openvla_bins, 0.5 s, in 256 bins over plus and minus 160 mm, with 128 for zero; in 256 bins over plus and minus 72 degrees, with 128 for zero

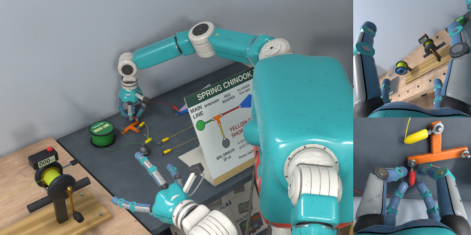R -164 -10 2176, 3 82 57, -100 -1 6, 25, tips 0 -19 123, 20 0 123, 0 19 123, -20 0 123. L -68 141 1246, -64 -37 68, 76 -42 49, 126, tips 0 73 123, 73 0 123, 0 -73 123, -73 0 123. Base. Camera 1258, -3 -82 -57

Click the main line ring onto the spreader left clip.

128 130 129 128 128 128 35 128 131 128 124 128 128 128 124 128 132 128 128 128 128 128 128 128 128 255 128 128 128 128 128 128 128 128 128 128 128 128 128 128 128
